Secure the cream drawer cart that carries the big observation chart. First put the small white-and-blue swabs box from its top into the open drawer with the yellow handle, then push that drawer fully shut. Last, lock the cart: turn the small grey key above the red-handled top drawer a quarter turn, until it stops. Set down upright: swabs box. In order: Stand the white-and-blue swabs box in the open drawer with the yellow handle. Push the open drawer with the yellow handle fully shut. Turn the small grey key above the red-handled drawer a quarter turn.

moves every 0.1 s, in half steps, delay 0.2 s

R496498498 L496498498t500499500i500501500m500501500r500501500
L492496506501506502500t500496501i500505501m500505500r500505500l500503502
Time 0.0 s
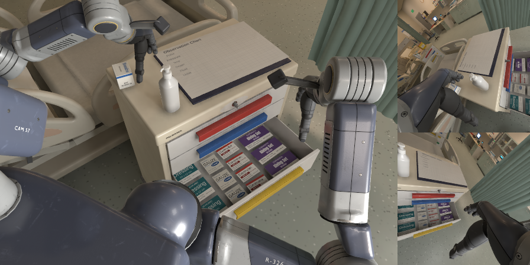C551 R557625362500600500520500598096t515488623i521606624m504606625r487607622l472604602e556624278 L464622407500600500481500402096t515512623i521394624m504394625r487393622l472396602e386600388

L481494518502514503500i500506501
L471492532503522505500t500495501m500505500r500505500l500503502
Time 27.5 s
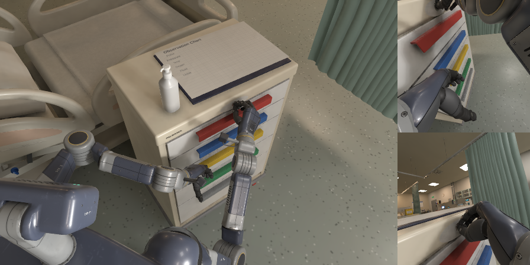C551 R532697437467535587566443548000t517543623i522555624m503558626r487553622l472555609e519743321 L503740379534593486465498406084t514503625i521404625m504403625r488403622l472403606e402692390

R503496501478500532500
R503498501478500532500
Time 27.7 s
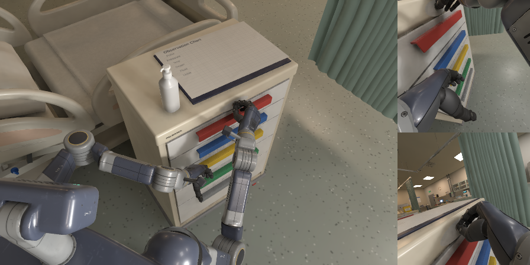C551 R533697437462538584573456553000t517542623i522555624m503558625r487552622l472555609e520741324 L503740379534593486465498406084t514503625i521404625m504403625r488403622l472403606e402692389

R501498502478500532500t498513495
R501498502478500532500e522472521
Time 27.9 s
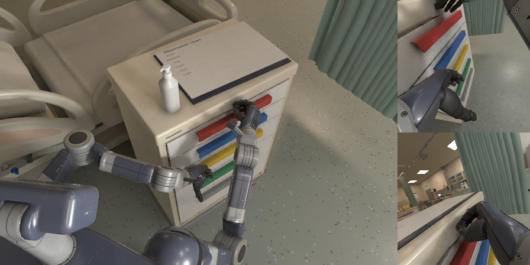C551 R533696437457540581577470556000t517542623i522555624m504558625r487552622l472555609e522738326 L503740379534593486465498406084t514503625i521404625m504403625r488403622l472403606e402692389

R500498500478500532500
R502500499478500532500
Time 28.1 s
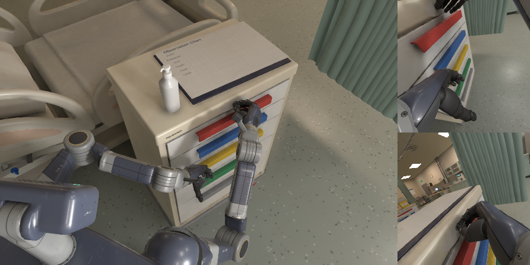C551 R533696438451541577581488558000t517542623i522555624m504558625r487552622l472555609e524735329 L503740379534593486465498406084t514503625i521404625m504403625r488403622l472403606e402691389

R501500502478500532500t498514494m501491496l500499500
R501500502477500530500t498516493i498490496m501490496
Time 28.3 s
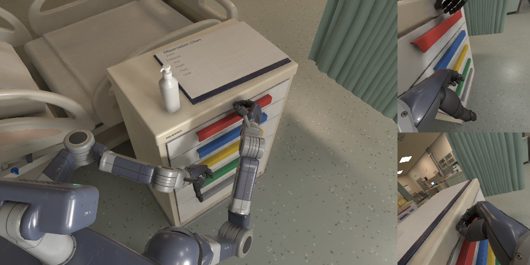C551 R533696438447541574581500558000t517543623i522555624m504558626r487552622l472555609e526732332 L503740379534593486465498406084t514503625i521404625m504403625r488403622l472403606e402691389

R500502500478500532500t498519491i498489495m501489495
R500502500480500531500t498516493i499490496m501490495
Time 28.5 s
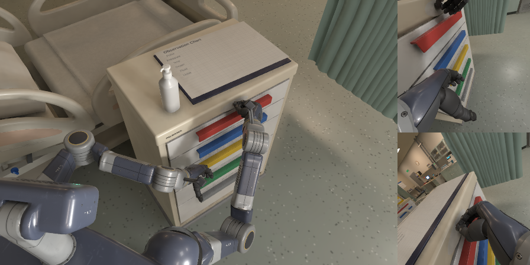C551 R534696438442540571580515558000t517543623i522555624m504558626r487552622l472554609e528729334 L503740379534593486465498406084t514503625i521404625m504403625r488403622l472403606e402691389

R500504500478498532500t498518491i499488495m501489494
R500504500478498532500t498520490
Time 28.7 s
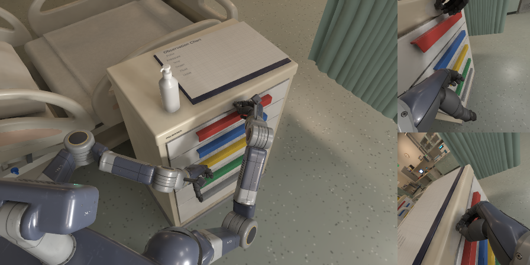C551 R534696438437538568578529556000t517543623i521556624m504558626r487552622l472554609e529726337 L503740379534593486465498406084t514503625i521404625m504403625r488403622l472403606e402691389

R500504500477500530500
R497506499475500531500
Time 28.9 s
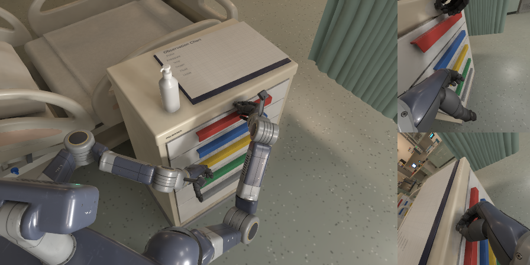C551 R534696438432535565573543553000t517542623i521555624m504558626r487552622l472554609e530722339 L503740379534593486465498406084t514503625i521404625m504403625r488403622l472403606e402691390

R497508499476498533500t500522490i499490496
R497508499476498533500
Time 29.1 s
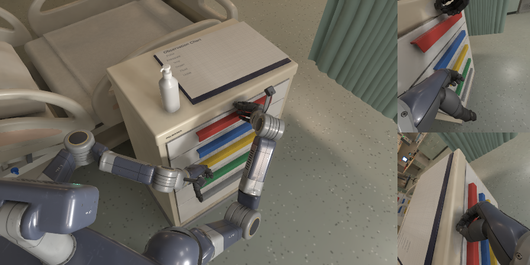C551 R535696438429532562568555549000t515541623i521554624m503559626r487552622l472554609e531719341 L503740379534593486465498406084t514503625i521404625m504403625r488403622l472403606e402691390

R496510498476498533500
R496510498478498532500
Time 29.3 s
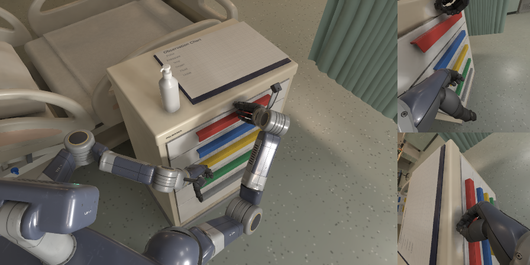C551 R535696439425528560560567544001t514540623i522553624m504559626r487552622l472554609e531715344 L503740379534593486465498406084t514503625i521404625m504403625r488403622l472403606e402691390

R495510496479498529500t503524489i499493497m501486494
R494508495485498520500
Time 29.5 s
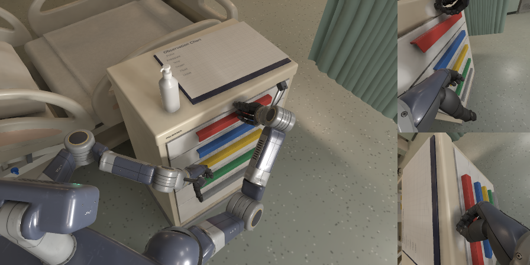C551 R535696439422523558551577538001t513540624i522552624m504559625r487552622l472554609e532712345 L503740379534593486465498406084t514503625i521404625m504403625r488403622l472403606e402691390

R491506494493498507500t505526488i498495497m501488495
R491506494
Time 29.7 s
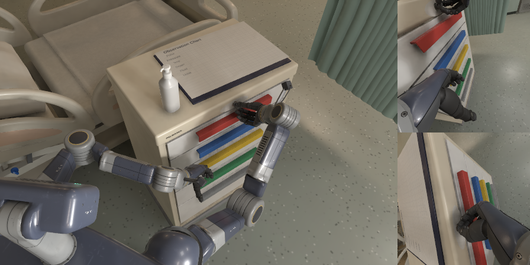C551 R535696439419519556543584533002t512539624i522552623m504560625r487552622l472554609e532710347 L503740379534593486465498406084t514503625i521404625m504403625r488403622l472403606e402691390

hold
Rt505520492i499496498m500490497
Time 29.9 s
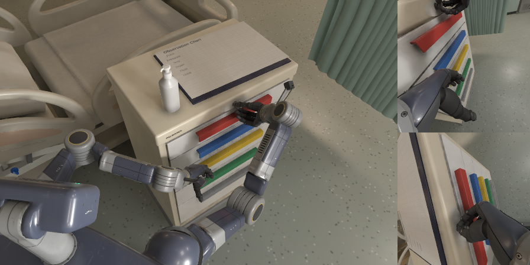C551 R535696439419518556541585532002t512539624i522552623m504560625r487552622l472554609e532710347 L503740379534593486465498406084t514503625i521404625m504403625r488403622l472403606e402691390

Rt502507498i500498499m500496499
Rt500499500i500501500m500501500r500501500l500501500
Rt500498500i500502500m500502500r500503500l500503500
Rt500497500i500504501m500503500r500504500l500504500
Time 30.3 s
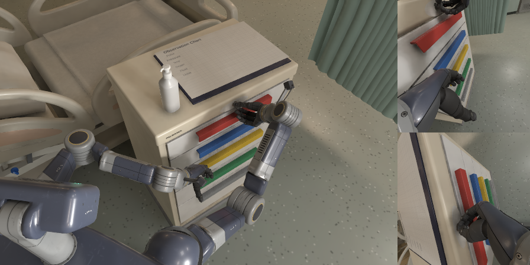C551 R535696439419518556542585532004t512538624i522552623m504562625r487552622l472554609e532710347 L503740379534593486465498406084t514503625i521404625m504403625r488403622l472403606e402691390

Rt500496500i500505501m500503500r500505500l500505500
Rt501488500i500515502m500509500r500514500l499512500
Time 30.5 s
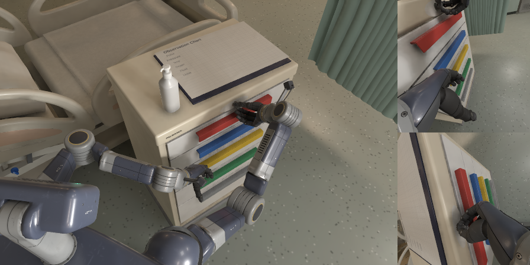C551 R535696439419518556541585532006t512537624i522553623m504563625r487554622l472556609e532710347 L503740379534593486465498406084t514503625i521404625m504403625r488403622l472403606e402691390

Rt502490500i500519502m500509500l500513500
Rt503492500i499521502m500505500
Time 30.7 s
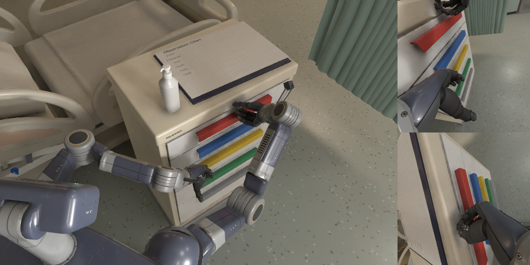C551 R535696439419518556541585532012t512533624i522555623m504566625r487559622l472560609e532710347 L503740379534593486465498406084t514503625i521404625m504403625r488403622l472403606e402691390

Ri498508501m500498500r500504500l501505500
R501498497i499498501
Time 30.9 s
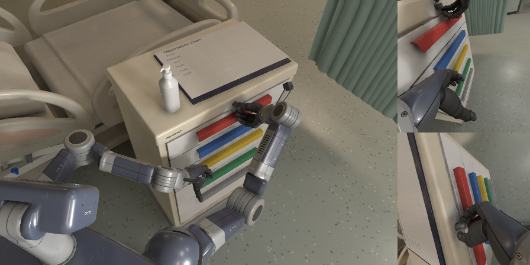C551 R534697438419519555541586531030t514526624i522571625m504572625r487567622l472569609e532711346 L503740379534593486465498406084t514503625i521404625m504403625r488403622l472403606e402691389

R507498486e510500490
R515498473i500496500
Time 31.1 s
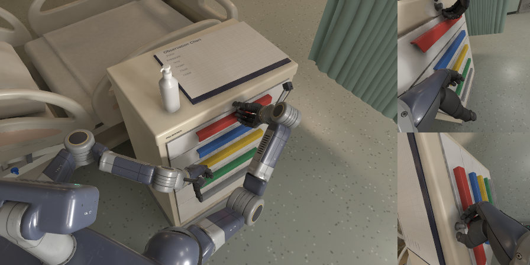C551 R535697438419519555541586531031t515525624i521573625m504569625r487569622l472571609e532710346 L503740379534593486465498406084t514503625i521404625m504403625r488403622l472403606e402691389

R525498459
R530498451
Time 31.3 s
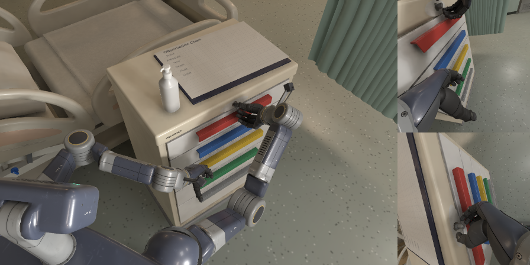C551 R536697435419519555541586531029t515525624i521569626m504569625r487569622l472571609e533711344 L503740379534593486465498406084t514503625i521404625m504403625r488403622l472403606e402692389

R533498446
R535498445
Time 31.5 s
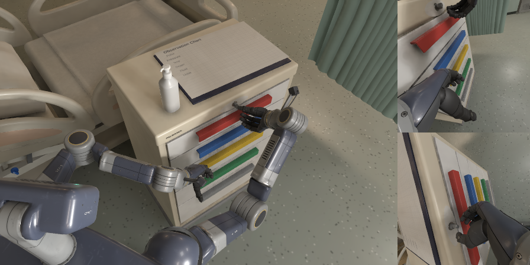C551 R540697430419519555541586531029t515525624i521569626m504569625r487569622l472571609e535713342 L503740379534593486465498406084t514503625i521404625m504403625r488403622l472403606e402691390

R528498452
R518498466
